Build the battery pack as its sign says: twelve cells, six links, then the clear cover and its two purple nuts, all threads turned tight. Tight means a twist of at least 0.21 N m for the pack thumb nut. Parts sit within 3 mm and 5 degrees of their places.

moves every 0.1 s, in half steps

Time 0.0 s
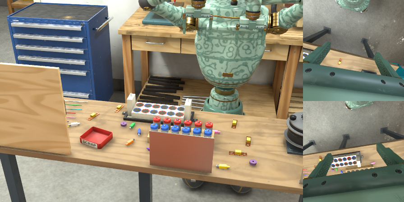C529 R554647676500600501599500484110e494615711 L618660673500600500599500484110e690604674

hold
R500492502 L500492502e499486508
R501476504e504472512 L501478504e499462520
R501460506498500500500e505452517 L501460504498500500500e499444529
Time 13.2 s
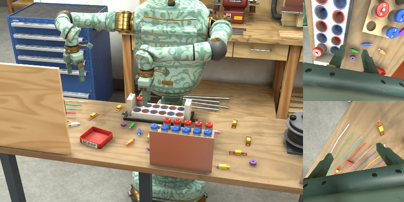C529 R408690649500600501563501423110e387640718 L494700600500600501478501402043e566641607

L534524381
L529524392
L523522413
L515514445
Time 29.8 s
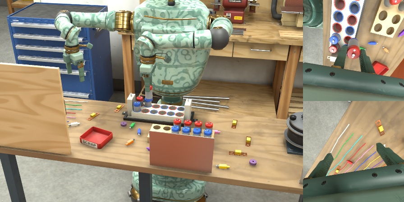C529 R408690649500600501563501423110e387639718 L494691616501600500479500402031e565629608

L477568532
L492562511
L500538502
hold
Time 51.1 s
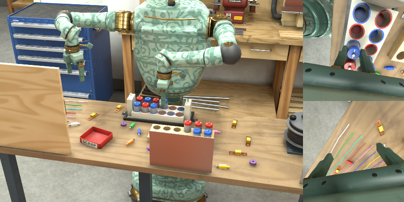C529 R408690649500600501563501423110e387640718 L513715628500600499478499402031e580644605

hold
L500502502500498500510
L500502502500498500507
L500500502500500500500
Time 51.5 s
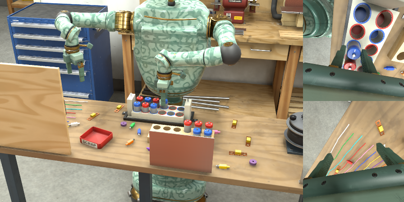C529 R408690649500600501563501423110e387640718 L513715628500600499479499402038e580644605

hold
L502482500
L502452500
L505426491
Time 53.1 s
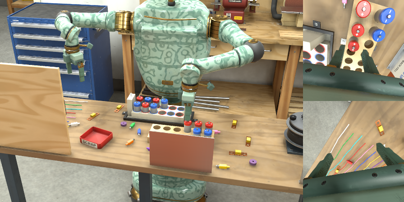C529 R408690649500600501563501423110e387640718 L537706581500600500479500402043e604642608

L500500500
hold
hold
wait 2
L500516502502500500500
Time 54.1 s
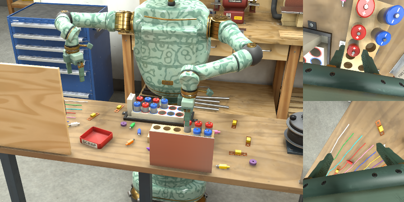C529 R408690649500600501563501423110e387640718 L537714581500600501479501402043e603647608

L500514502498500500460
L500506502500500500460
L500500500500500500460
L500500500500500500490
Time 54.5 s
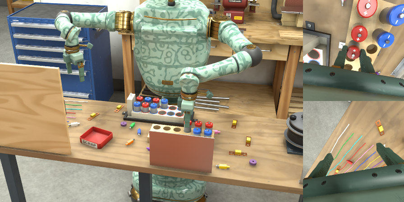C529 R408690649500600501563501423110e387640718 L537716581500600501479501402031e603648608

L500494500500500500490
L500470500500500500490
L500438500
L501412504
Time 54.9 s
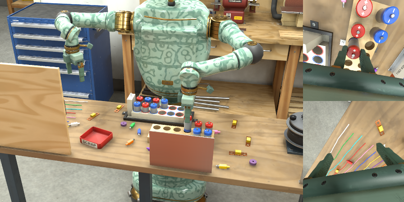C529 R408690649500600501563501423110e387640718 L537709581500600501479501402031e603644608

L496400511
L479410532
L458428555
L440452579
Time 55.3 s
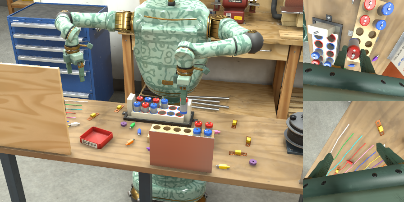C529 R408690649500600501563501423110e387640718 L531690589500600500479500402031e602632608

L430472592
L427496599
L428514597
L440536581
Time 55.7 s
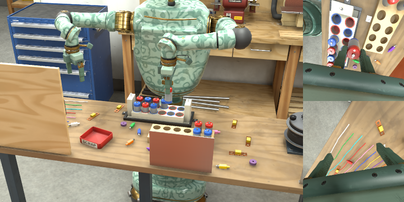C529 R408690649500600501563501423110e387640718 L516690609501600500479500402031e589627607

L455554560
L475564532e467550493
L492560511e489550496
L500538502
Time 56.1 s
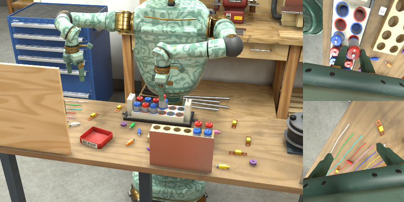C529 R408690649500600501563501423110e387640718 L511703615501600501479501402031e581636605

hold
hold
hold
L500508500
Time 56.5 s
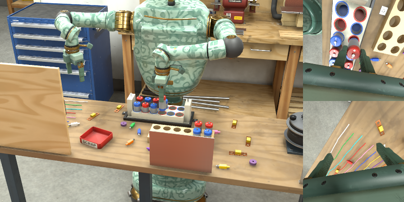C529 R408690649500600501563501423110e387639718 L511704615500600500479500402031e581637606

L500520502502500500500
L500528502
L500532500
L500534500
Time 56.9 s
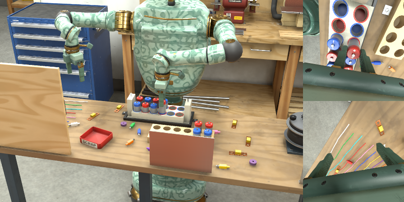C529 R408690649500600501563501423110e387639718 L511709615501600501479501402031e581641605

L500534502
L500524502
L500514502
L500504500
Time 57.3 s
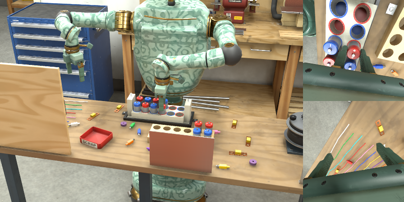C529 R408690649500600501563501423110e387639718 L511715616501600501479501402031e581645606

hold
hold
L500500500500500500510
L500500502500500500507
hold
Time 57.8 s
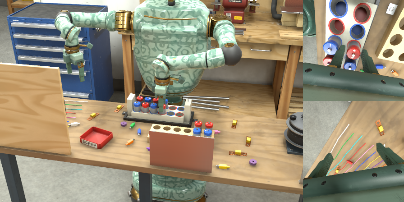C529 R408690649500600501563501423110e387639718 L511715615501600501479502402041e581645606

hold
L502482500
L502452500
L509428492
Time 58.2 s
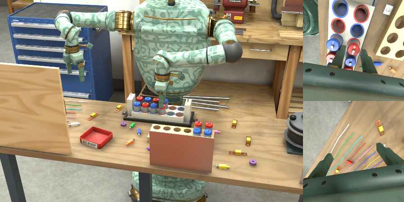C529 R408690649500600501563501423110e387639718 L511711615500600501479501402038e581642605

L521418480
L542432459
L566458435
L584486418498500500500
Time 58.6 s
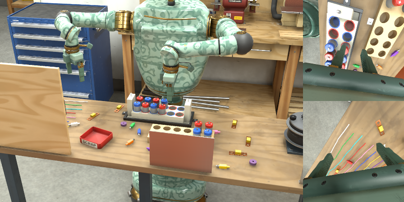C529 R408690649500600501563501423110e387639718 L522696605500600501479501402038e591633606

L591508410
L591524410498500498505
L587534413
L579538423
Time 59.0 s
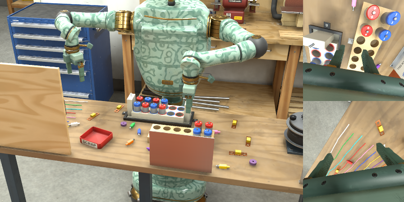C529 R408690649500600501563501423110e387639718 L541702586500600501478501402043e607638609

L563534439
L542522461
L518508483
hold
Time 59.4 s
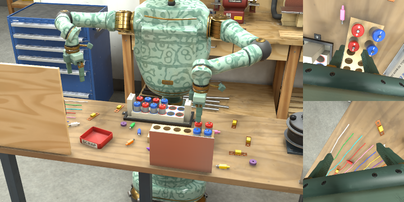C529 R408690649500600501563501423110e387639718 L548706579501600501478501402043e612642611

hold
hold
L500518500
L500534500
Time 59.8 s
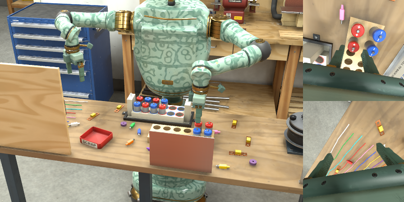C529 R408690649500600501563501423110e387639718 L548707579501600500479500402043e612643611

L500540502
L500534502
L500524500
L500514500500500500460
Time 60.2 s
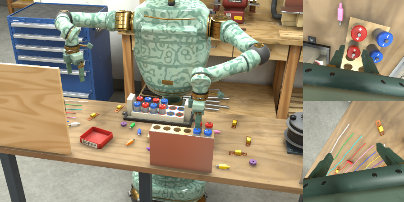C529 R408690649500600501563501423110e387639718 L548715579501600500478501402043e611647611

L500506500500500500460
L500500502500500500464
L500500502
L500496500
L500468500
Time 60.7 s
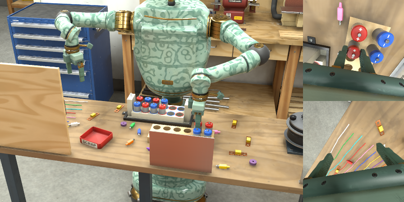C529 R408690649500600501563501423110e387639718 L548715579501600500478501402031e611648611

L500434502
L501412504
L496406513
L480416540
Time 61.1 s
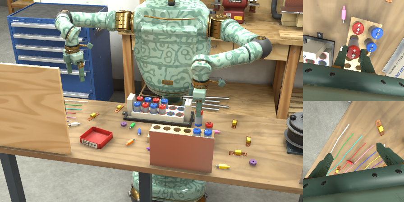C529 R408690649500600501563501423110e387639718 L548699580501600500478500402031e612638611

L463434571
L449450597
L443462610
L442474617
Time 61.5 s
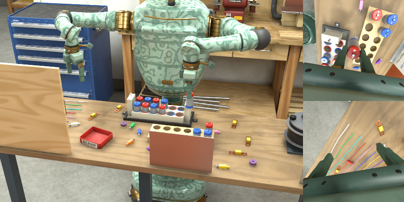C529 R408690649500600501563501423110e387639718 L538688598501600500479500402031e609629611

L440486619
L441502615
L448518604
L465540570
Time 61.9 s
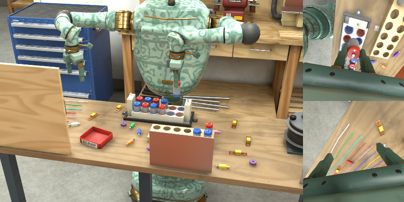C529 R408690649500600501563501423110e387639718 L527687619501600500479500402031e596623608

L482560537
L494570513
L499568504
L500542502
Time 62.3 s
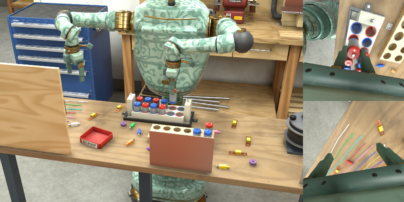C529 R408690649500600501563501423110e387639718 L523702626501600500479501402031e591632606

hold
hold
hold
L500508500
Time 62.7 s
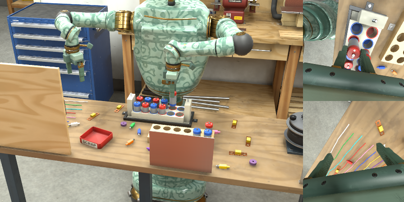C529 R408690649500600501563501423110e387639718 L523703626501600500478500402031e591634606

L500520500e500524498
L500528502
L500532500
L500534502
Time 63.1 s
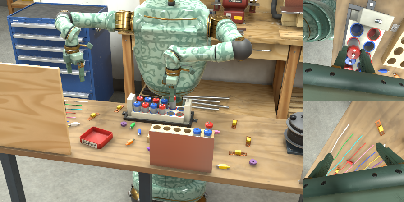C529 R408690649500600501563501423110e387639718 L523710626501600500478500402031e591639606

L500534502
L500524500
L500514500
hold
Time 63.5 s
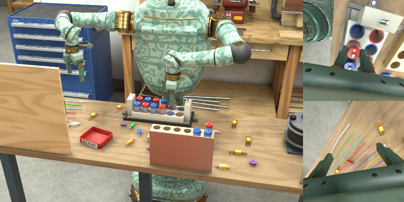C529 R408690649500600501563501423110e387639718 L523715626501600500478500402031e590643606

L500500502
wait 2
L502502502500500500510
L502502502500500500507
hold
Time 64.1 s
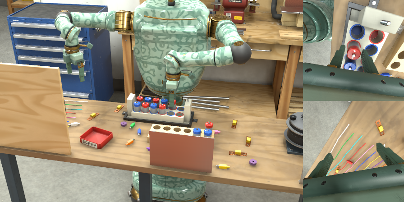C529 R408690649500600501563501423110e387639718 L523715626501600500478500402038e590643606

hold
L500482500
L500452500
L503428491
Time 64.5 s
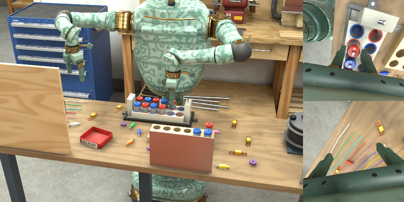C529 R408690649500600501563501423110e387639718 L523711626501600500478500402038e591640606

L508420476
L520430448
L531452414
L539478392
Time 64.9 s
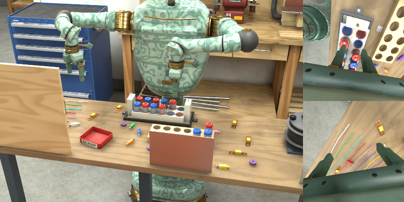C529 R408690649500600501563501423110e387639718 L527697615501600500478500402038e598631608

L542498382
L542512382498500500505
L542522382
L542530382
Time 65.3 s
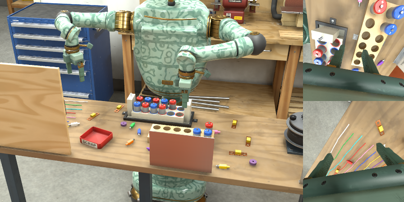C529 R408690649500600501563501423110e387639718 L536698590500600501478501402043e605636609

L542534384
L538534397
L529530416
L518520447
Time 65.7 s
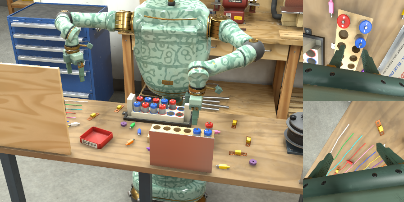C529 R408690649500600501563501423110e387639718 L544705568500600501478501402043e604642608

L508510476
hold
hold
L500500502500500500500
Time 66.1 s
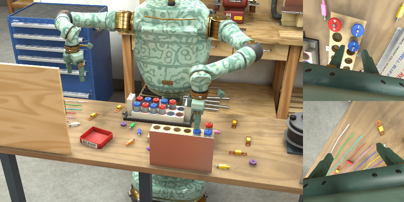C529 R408690649500600501563501423110e387639718 L545706565501600500478500402043e603643608

L500500500
hold
hold
L498516502
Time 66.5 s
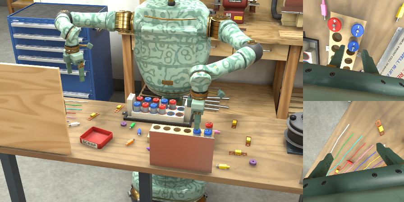C529 R408690649500600501563501423110e387639718 L545706565501600500478500402043e603643608

L498532502
L500538500
L500534500
L500524500
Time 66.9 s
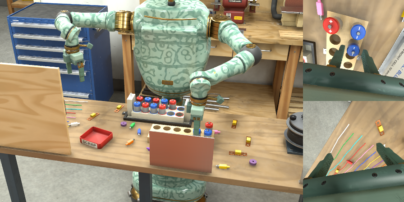C529 R408690649500600501563501423110e387639718 L545713565501600500478501402043e602648608

L500514502500500500460
L500506502500500500460
L500502500500500500467
hold
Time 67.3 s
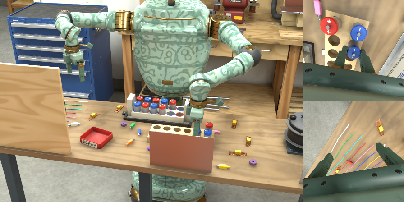C529 R408690649500600501563501423110e387639718 L545715565501600500478501402031e602649608

L500496502
L502470502
L502438502
L499426504
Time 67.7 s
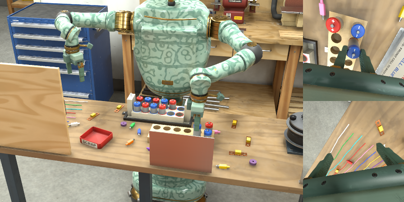C529 R408690649500600501563501423110e387639718 L545707565500600500478500402031e603645608

L492432515
L477446544
L462458577
L451466601
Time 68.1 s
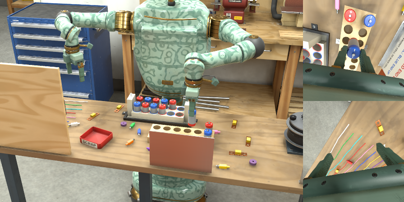C529 R408690649500600501563501423110e387639718 L539696577501600500478500402031e604638608

L445470612
L442476617
L442480619
L445486612
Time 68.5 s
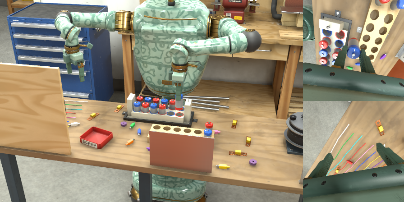C529 R408690649500600501563501423110e387639718 L527692601501600499478500402031e600631608

L451496601
L467514570
L482534537
L494552513
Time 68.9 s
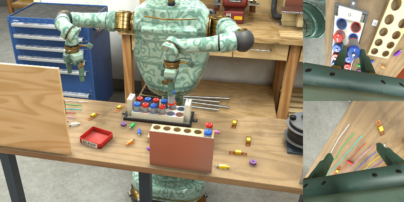C529 R408690649500600501563501423110e387639718 L521696613501600500478500402031e592630607

L498560502
L500540500
L500514502
hold
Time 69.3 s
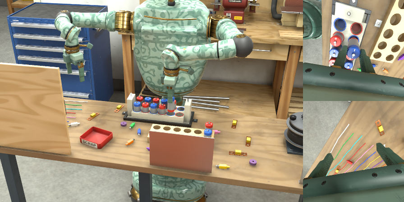C529 R408690649500600501563501423110e387639718 L521704613500600500478500402031e591636606

hold
L500506500498500500500
L498518500
L498528502
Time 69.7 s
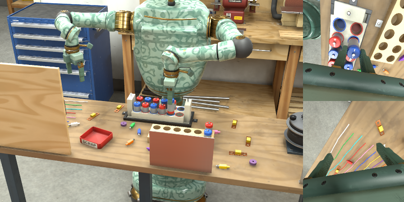C529 R408690649500600501563501423110e387639718 L520706613500600499478499402031e591637606

L500532500
L500534500
L500532500
L500524502
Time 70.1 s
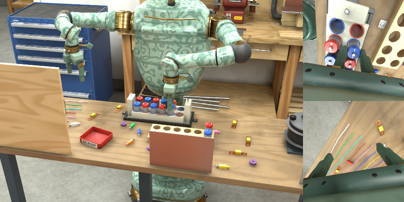C529 R408690649500600501563501423110e387639718 L520713613500600500478500402031e590643606

L500514502
hold
hold
hold
L502502500500500498510
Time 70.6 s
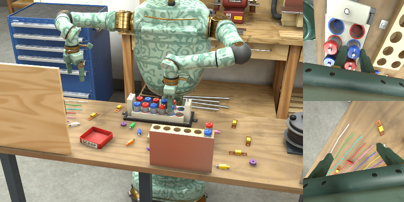C529 R408690649500600501563501423110e387639718 L520715613500600499478499402031e590644606

L502502500500500498507
L500502500500500500500
hold
L500482502
